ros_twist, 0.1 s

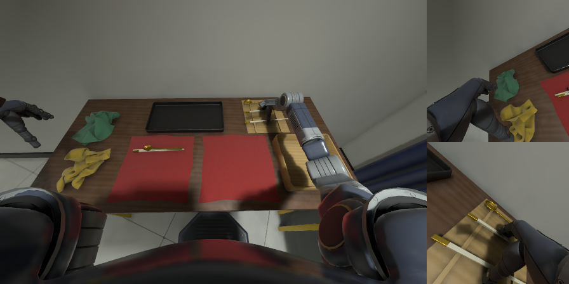R 672 -291 20, 0 0 -100, 100 8 0, 96, tips 15 -10 123, 21 101 126, 4 106 125, -13 105 122, -28 103 103. L 381 549 263, 0 0 -100, -96 -30 0, 96, tips 15 12 123, 21 -106 124, 4 -106 125, -13 -107 122, -28 -104 102. Base. Head 0 57. Camera 103 1 624, 54 0 -84, 0 -100 0

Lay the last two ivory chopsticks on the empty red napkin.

right_twist: {linear: {x: -0.012, y: 0.003, z: 0.000}, angular: {x: 0.00, y: 0.00, z: 0.00}}
right_gripper: {position: 0.081}
right_thumb: {thumb_x: 0.000, thumb_y: 0.034, thumb_z: 0.006}
right_index: {index_x: -0.001, index_y: -0.023, index_z: 0.007}
right_middle: {middle_x: 0.000, middle_y: -0.019, middle_z: 0.005}
right_ring: {ring_x: 0.000, ring_y: -0.016, ring_z: 0.000}
right_little: {little_x: 0.000, little_y: 0.000, little_z: 0.000}
left_twist: {linear: {x: 0.000, y: 0.000, z: 0.000}, angular: {x: 0.00, y: 0.00, z: 0.00}}
left_gripper: {position: 0.096}
left_thumb: {thumb_x: 0.000, thumb_y: 0.000, thumb_z: 0.000}
left_index: {index_x: 0.000, index_y: 0.000, index_z: 0.000}
left_middle: {middle_x: 0.000, middle_y: 0.000, middle_z: 0.000}
left_ring: {ring_x: 0.000, ring_y: 0.000, ring_z: 0.000}
left_little: {little_x: 0.000, little_y: 0.000, little_z: 0.000}
cmd_vel: {linear: {x: 0.000, y: 0.000}, angular: {z: 0.00}}
head: {pan: 0.00, tilt: 0.00}
